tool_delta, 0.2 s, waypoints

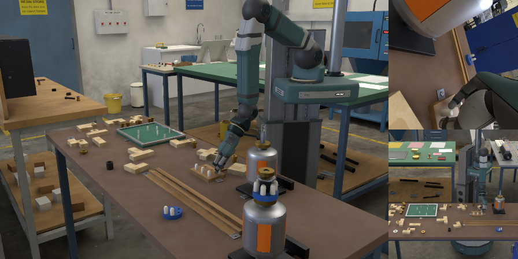R 82 534 1249, -34 92 18, -47 0 -89, 10, tips 15 30 125, 15 65 125, 7 44 74. Base. Camera 569, -1 29 96, 100 2 0

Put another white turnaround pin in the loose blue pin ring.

R500500500500500500491t500507500i500496500 B500500500
